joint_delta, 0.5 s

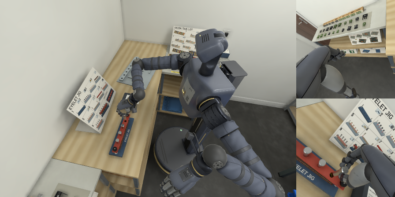R joints 76 22 -84 110 41 -100 95, 515 -30 151, 0 1 -100, 97 -22 0, 13, tips 15 32 124, 24 59 126, 6 62 125, -10 43 56, -22 42 51. L joints 126 111 -89 136 -98 94 -144, 328 442 316, 0 0 -100, -97 -26 0, 96, tips 15 12 123, 21 -106 124, 4 -106 125, -13 -107 122, -28 -104 102. Torso joints 698. Base. Camera 475 560 990, -13 -64 -76, -98 17 2

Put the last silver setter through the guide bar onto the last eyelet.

R485499486494478511504487t503521493i498488496m499490495r500500500l500500500 B500500500
